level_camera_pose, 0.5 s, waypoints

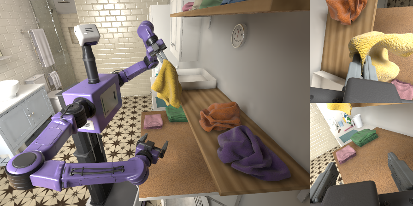R -13 506 572, 33 17 93, 92 17 -36, 94. L 53 218 846, 50 79 -36, -85 52 -3, 8. Base. Camera 1647, -2 47 88, 100 3 0
R497627393533517593592517464094 L513555461550579464415552497008 B500500500

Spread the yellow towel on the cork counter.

R495631387516495599599503485094 L498546460538577449410543498005
